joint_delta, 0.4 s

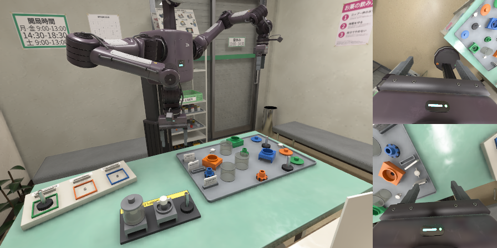R joints 77 91 -101 132 -72 -16 3, 282 -337 115, 0 0 -100, -82 -58 0, 82. L joints 144 43 -136 99 -80 35 134, 483 284 377, 0 0 -100, 0 -100 0, 110. Torso joints 846. Base. Camera 698 -882 452, -51 79 -35, 85 53 -5

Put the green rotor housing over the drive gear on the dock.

R514269499452468490607500 L501502500502499500500500 B500500500
